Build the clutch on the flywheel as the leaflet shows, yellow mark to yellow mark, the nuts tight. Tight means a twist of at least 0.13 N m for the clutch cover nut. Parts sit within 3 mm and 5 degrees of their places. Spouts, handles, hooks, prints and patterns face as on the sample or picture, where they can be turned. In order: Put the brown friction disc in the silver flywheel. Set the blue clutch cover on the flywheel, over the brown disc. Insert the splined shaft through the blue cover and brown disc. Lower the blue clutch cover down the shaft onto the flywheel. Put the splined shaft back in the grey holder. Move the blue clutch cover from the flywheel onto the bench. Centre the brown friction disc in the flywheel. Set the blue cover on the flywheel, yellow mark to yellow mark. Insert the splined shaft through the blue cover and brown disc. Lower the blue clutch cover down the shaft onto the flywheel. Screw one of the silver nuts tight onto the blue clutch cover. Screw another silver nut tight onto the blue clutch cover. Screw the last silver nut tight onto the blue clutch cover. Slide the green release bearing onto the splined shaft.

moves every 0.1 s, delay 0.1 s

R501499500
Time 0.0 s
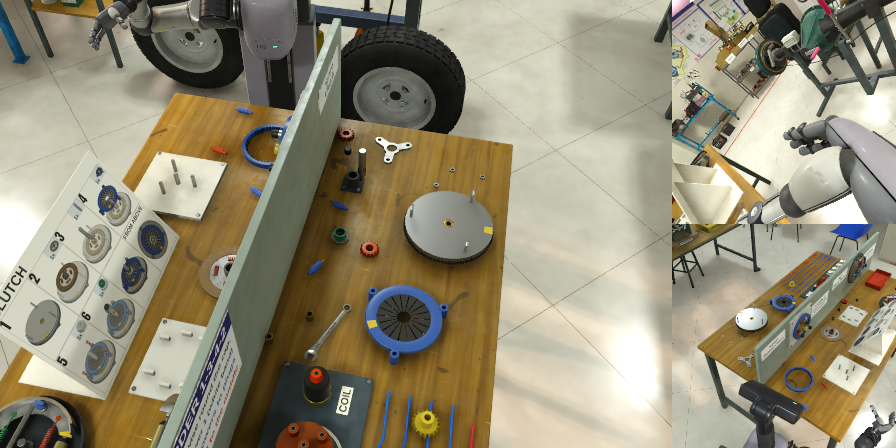C551 R347746616526508404408532478081t513490603i518589604m503590605r489590602e342796707

R501498499
R501494499e500495500
R501489499e500489500
R501482500e501483501
R501476500e500477501
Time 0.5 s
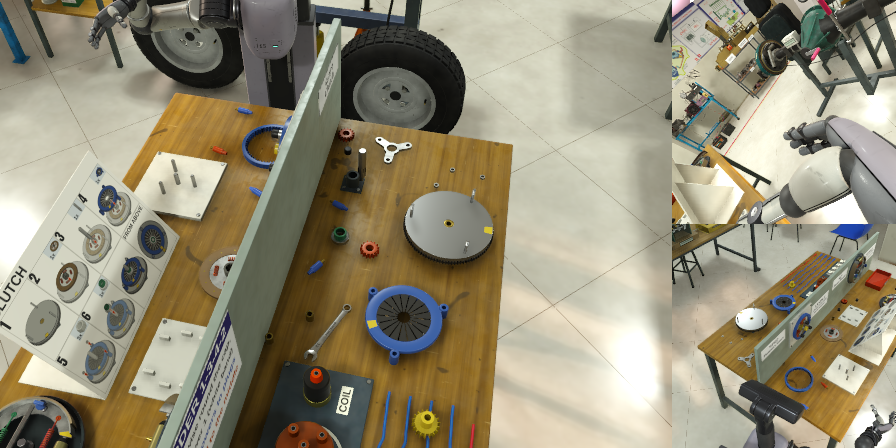C551 R347744616526508404408532478081t513490603i518589604m503590605r489590602e342793707

R501469500e499472498
R501467500e498469498
R501469499e499471498
R501470499e499471499
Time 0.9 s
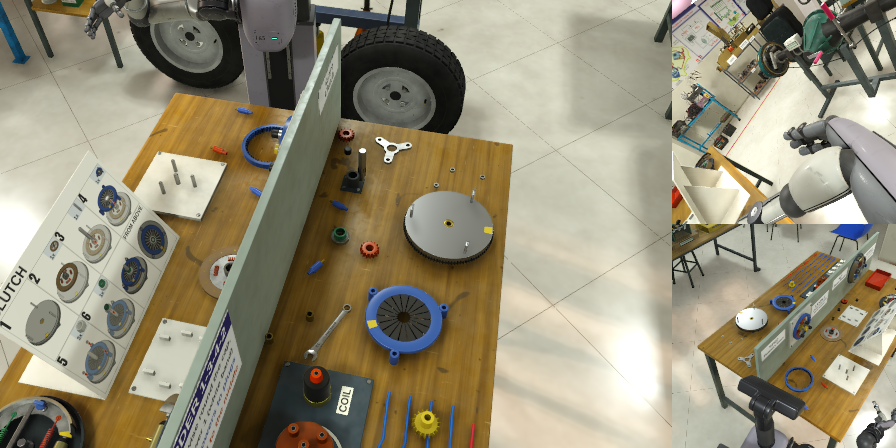C551 R347735616526508404408532478081t513490603i518589604m503590605r489590602e342784706

R501472499e500473500
R501472500e500473500
R502473500e500474500
R502474500e500475500
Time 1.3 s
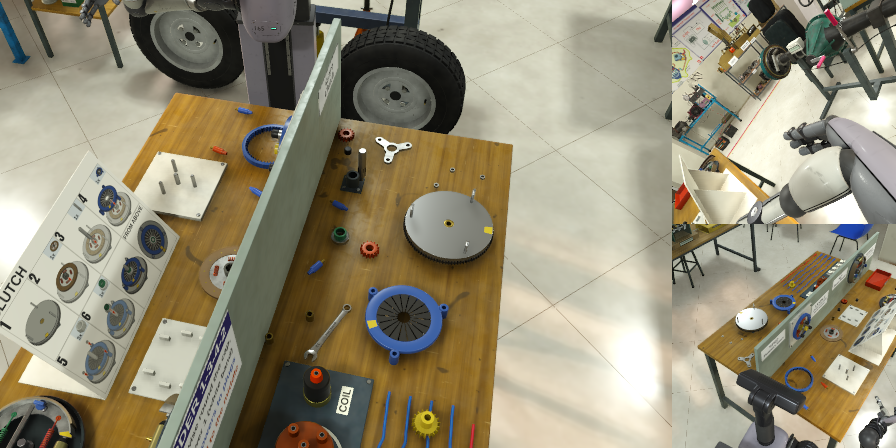C551 R346726616526508404408532478081t513490603i518589604m503590605r489590602e342775706

R502474499e500475500
R501474499e501475501
R501473499e501473501
R501471500e501472501
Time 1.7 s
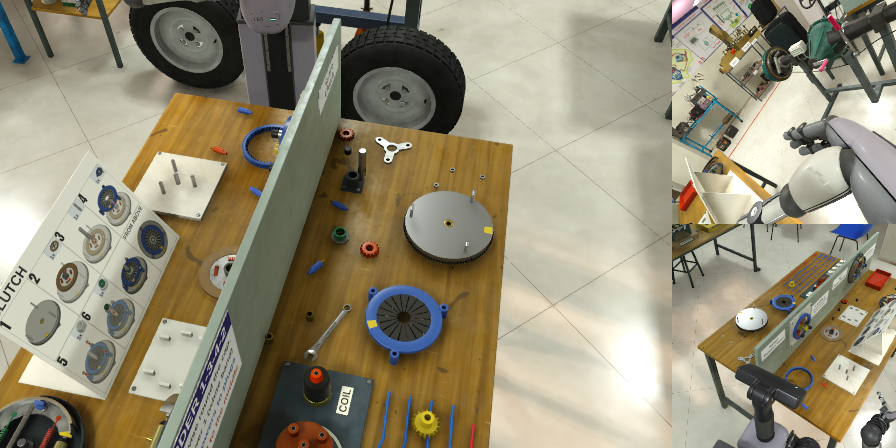C551 R347718616526508404408532478081t513490603i518589604m503590605r489590602e342766706

R501471500e501472501
R501469500e500470500
R501470499e500471500
R501470499e500471500
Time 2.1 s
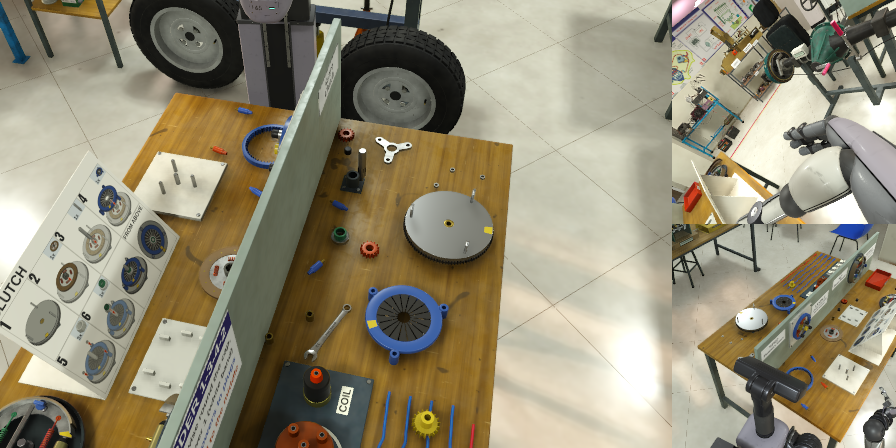C551 R347707616526508404408532478081t513490603i518589604m503590605r489590602e342757706

R501470499e500471500
R501471500e500472501
R501473500e500474501
R502475500e501476501
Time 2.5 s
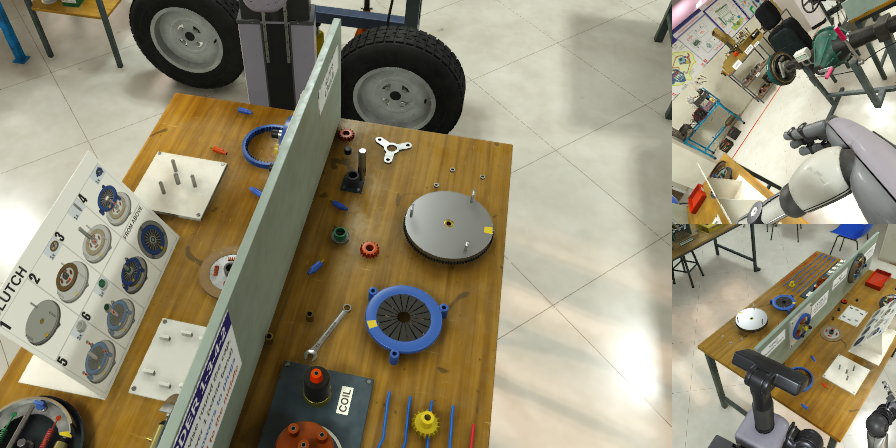C551 R346699616526508404408532478081t513490603i518589604m503590605r489590602e342748706

R502478499e502477503
R502482499e503481504
R501488499
hold
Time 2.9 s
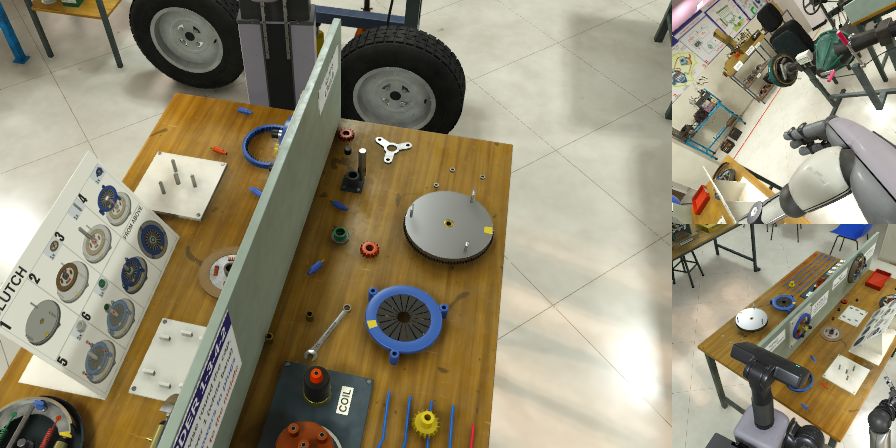C551 R347693616526508404408532478081t513490603i518589604m503590605r489590602e342741707

hold
hold
hold
hold
hold
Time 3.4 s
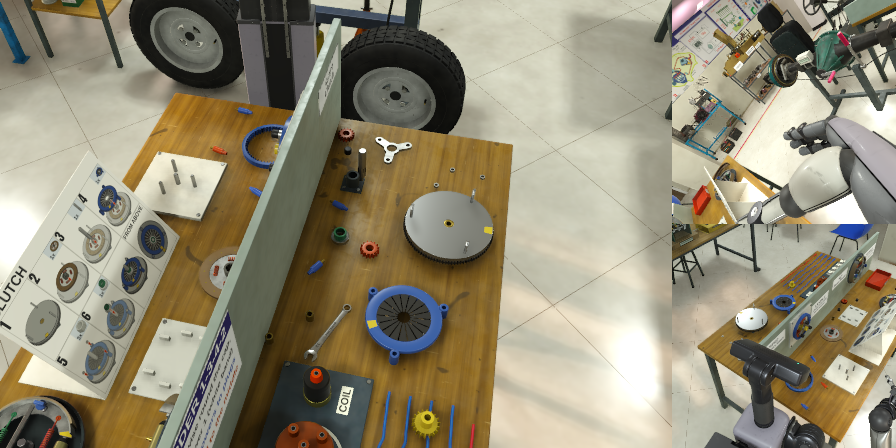C551 R347692616526508404408532478081t513490603i518589604m503590605r489590602e342741707

Ri501500500r500491501
Rm501500500r500464495
Ri502500500m502500500r502446473
Rr502456456
Rr502480460
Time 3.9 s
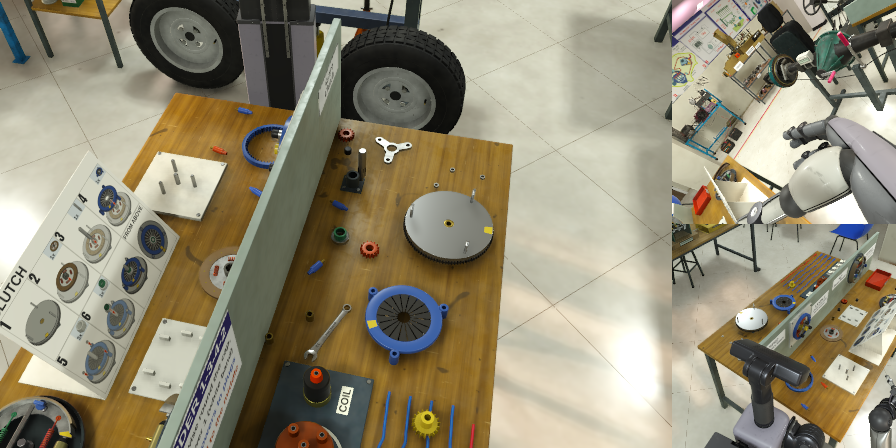C551 R347692616526508404408532478081t513490603i519589604m505590605r490543588e342741707

Rr501497478
hold
Rr500500497
R502500499
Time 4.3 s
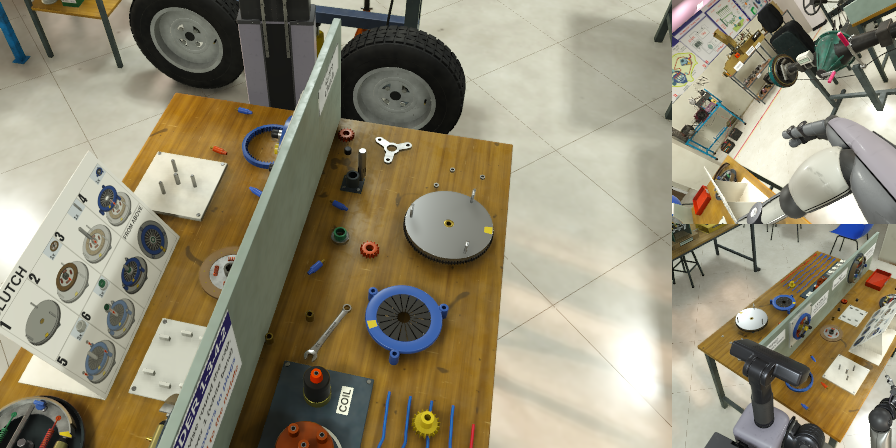C551 R347692616526508404408532478081t513489603i520589604m505590605r492534556e342741707

R505500495501499500500
R511501489502497501500
R519503481504494501500
R527506473507492502500
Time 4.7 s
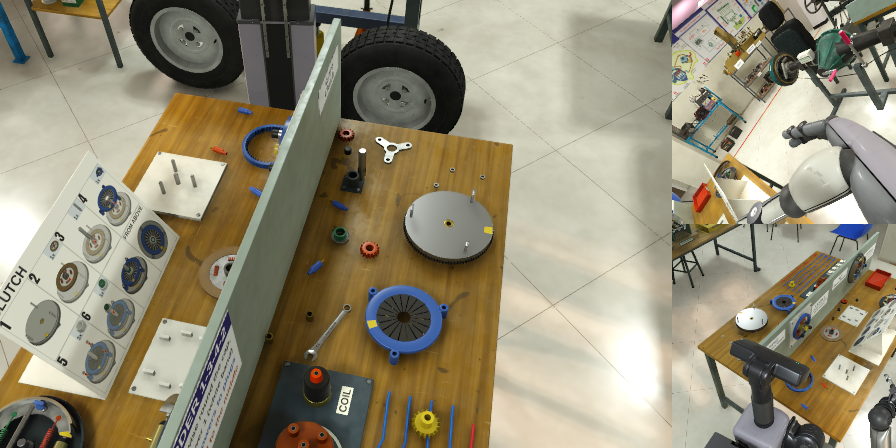C551 R350693613529510405409532475081t513489603i520589604m505590605r491534555e341739706

R536509467509490502500
R544514461512489502500
R552520458514487503500
R558527456517487504500
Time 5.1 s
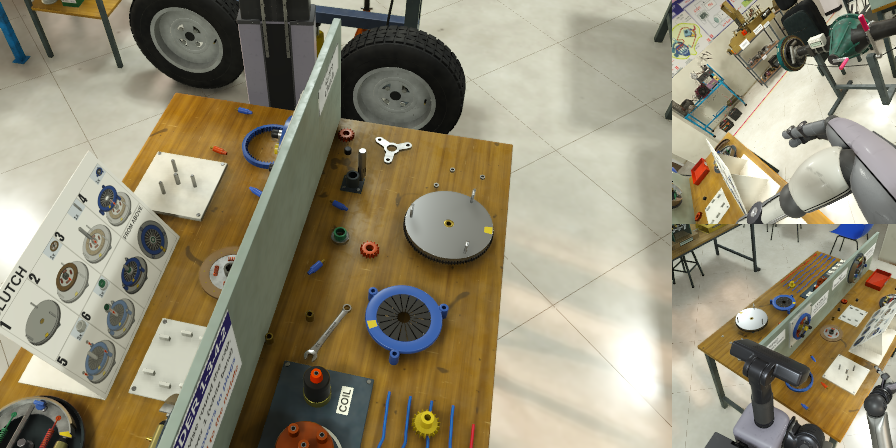C551 R362697603539521410411533469081t513489603i520589604m505590605r491534555e338729698

R562535458519487506500
R564543461522488507500
R564552466523489509500e506448450
R561559471524491511500e511446449
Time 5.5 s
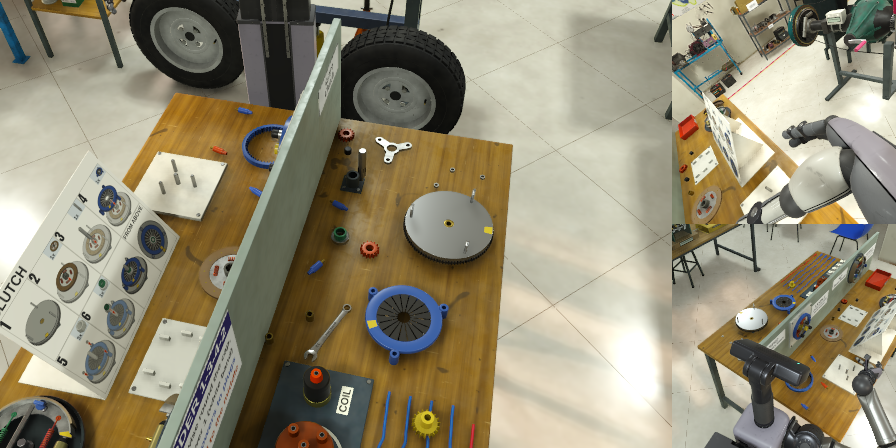C551 R382710590548543424413535465081t513489603i520589604m505590605r491534555e337714684

R554565479524493514500e518445450
R546569486524495516500e525447449
R537570493524497517500e531450450
R527569499522499519500e536454451
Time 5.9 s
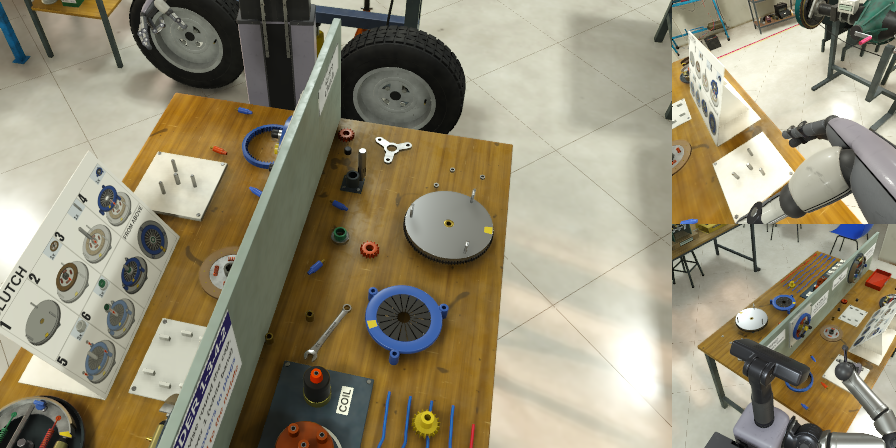C551 R397732585544568441410530467081t513489603i520589604m505590605r491534555e343697667

R516565503520501520500e541459454
R507560506517503521500e543464458
R498552508514504521500e545469462
R492544509512504521500e545473467
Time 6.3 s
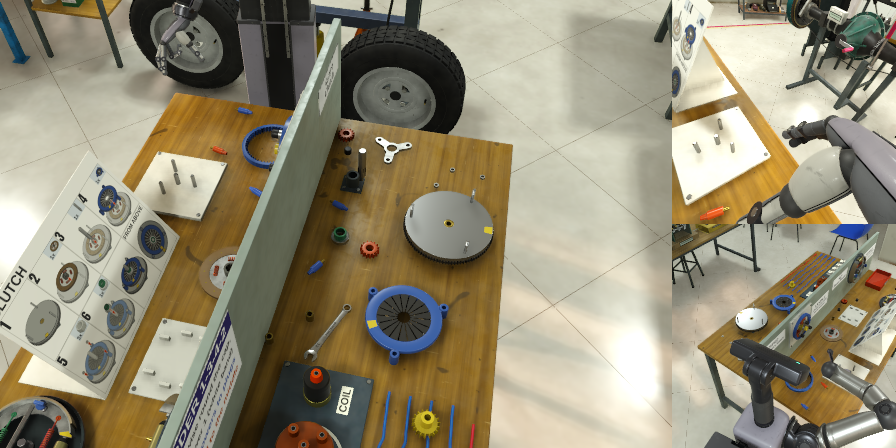C551 R400753586525586457405515474081t513489603i520589604m505590605r491534555e357684653

R488535509509504520500e543477472
R486528508507503518500e541483476
R486521506505503516500e535486481
R487515505504502514500e529490485
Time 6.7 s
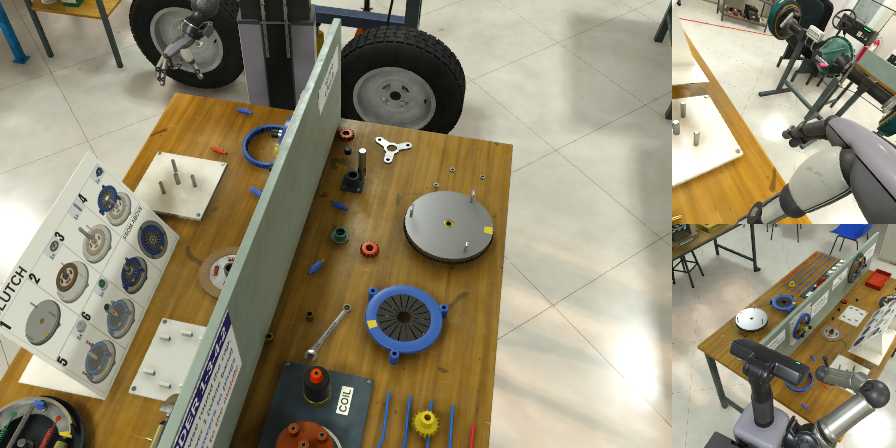C551 R395764589505593464402497478081t513489603i520589604m505590605r491534555e370678645

R490510503502502511500e523493489
R493505502e515496493
R496502502501501504500
R499500501
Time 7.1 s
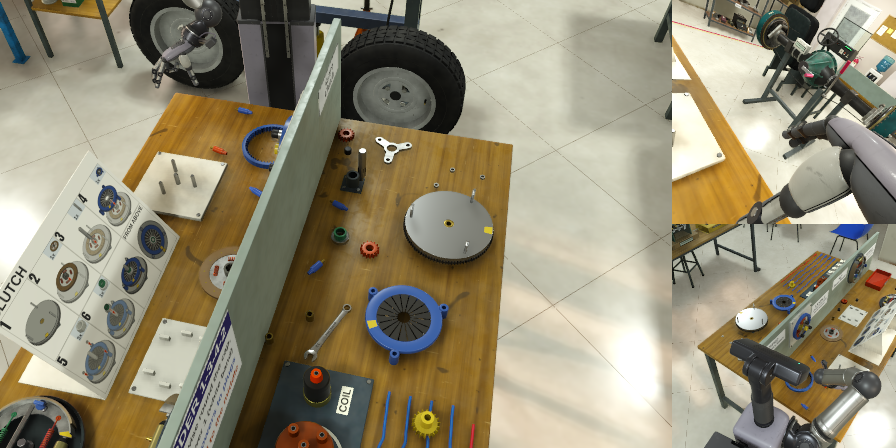C551 R392766590496594466403488480081t513489603i520589604m505590605r491534555e375676642

hold
hold
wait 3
R502498501
hold
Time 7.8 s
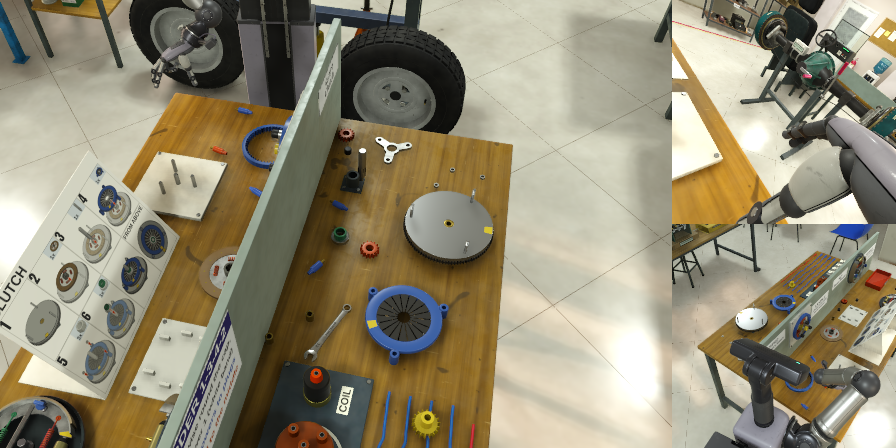C551 R392766590495594467403488480081t513489603i520589604m505590605r491534555e376676642

hold
hold
hold
B499497505
B496492515
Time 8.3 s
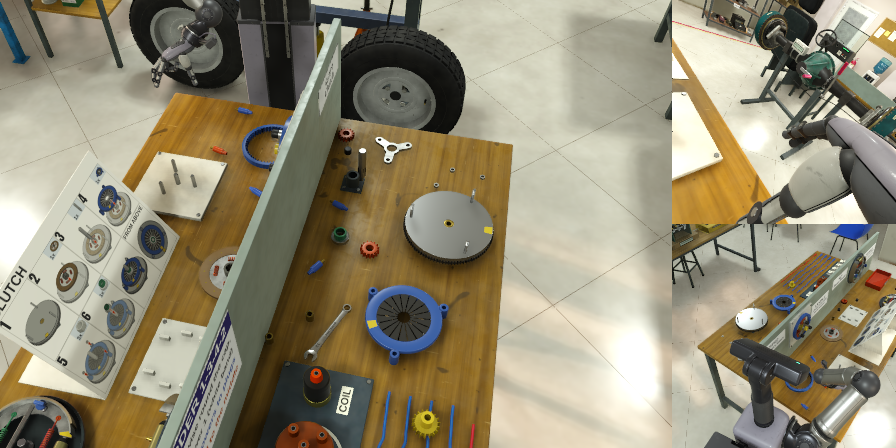C551 R392766590495594467403488480081t513489603i520589604m505590605r491534555e376676642

B493484528
B490477540
B487471551
R499500501 B485465561
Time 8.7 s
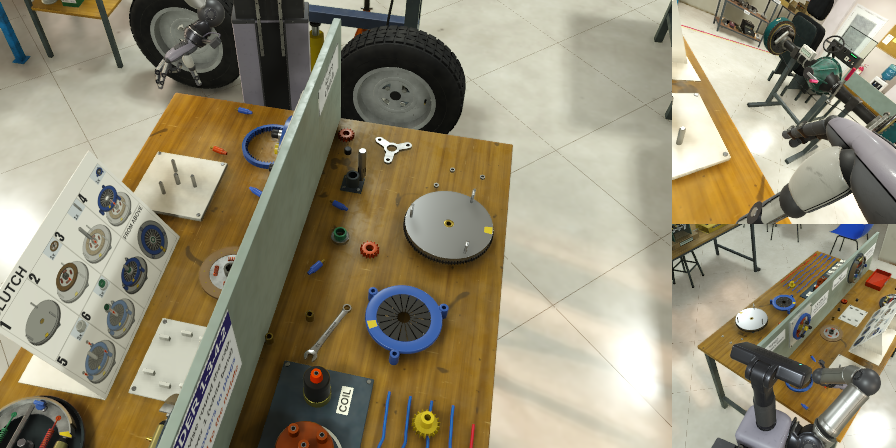C551 R396766589498594466405487471081t513489603i520589604m505590605r491534555e374676639

B484461569
B483457575
B482455578
B481454580
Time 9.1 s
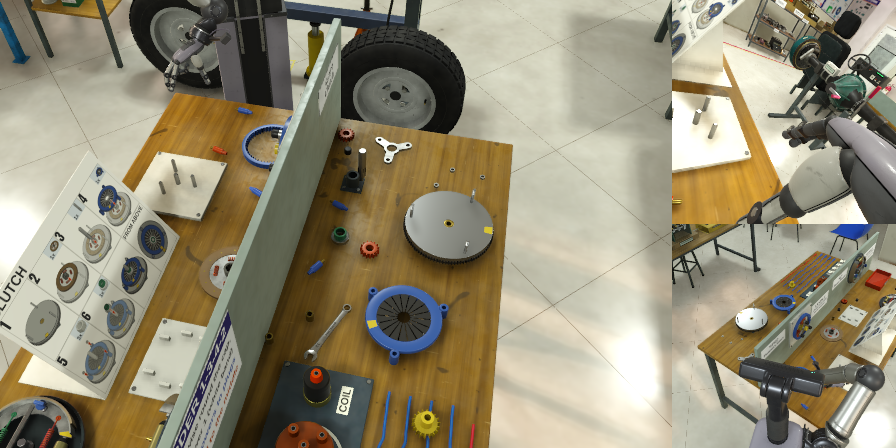C551 R404766588506594467414487450081t513489603i520589604m505590605r491534555e372676632

B482455579
B483457576
B484459571
B485463564
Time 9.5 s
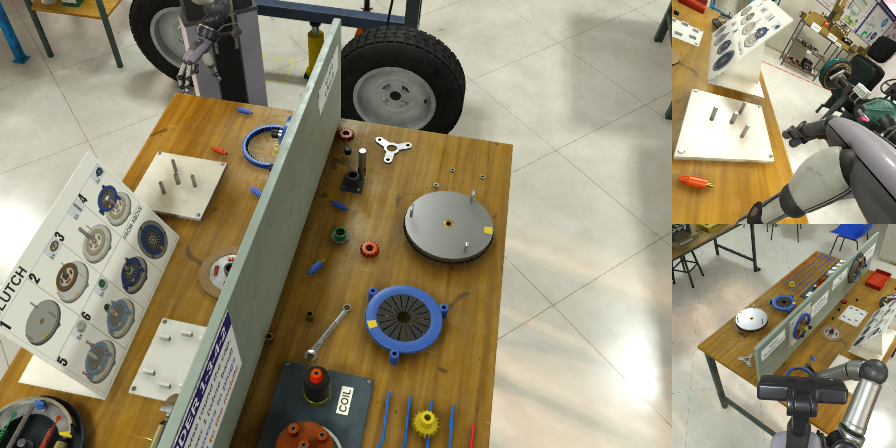C551 R412766589512594468426488434081t513489603i520589604m505590605r491534555e372676625

B486469555
B489475545
B492482533
B495489521
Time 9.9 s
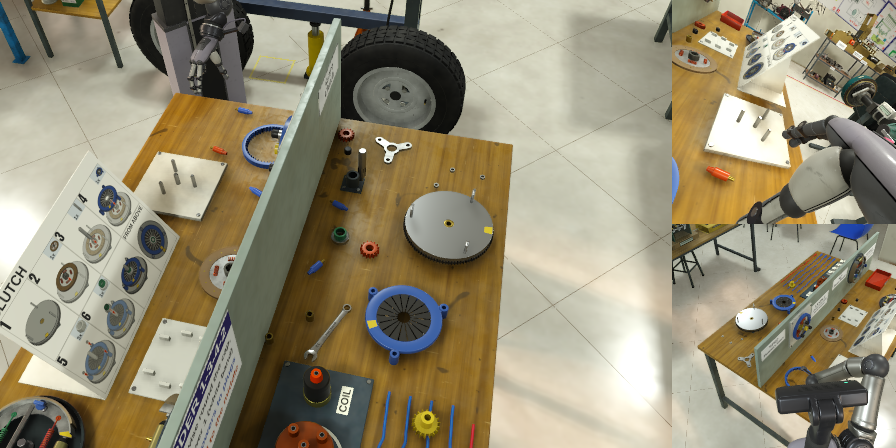C551 R417766590517594471437488423081t513489603i520589604m505590605r491534555e373676620

B497495510
B495497509
B489496517
B482492531
